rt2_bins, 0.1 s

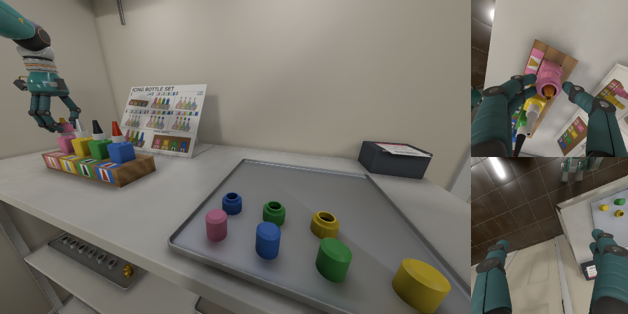R 398 -317 367, 1 0 -100, 0 100 0, 126, tips 0 -75 146, 12 74 147, -12 74 147. L 229 787 131, 1 -1 -100, 76 64 1, 40, tips 0 29 146, 12 -28 146, -12 -28 146. Base. Head 39 20. Camera 180 58 206, 73 59 -34, 63 -78 0

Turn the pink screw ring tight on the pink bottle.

0 128 128 128 128 128 128 0 128 128 128 128 128 128 128 128 128 128 128 128 127 128 170 175 128 128 128 128 128 128 128 128 128 128 128 128 128 128
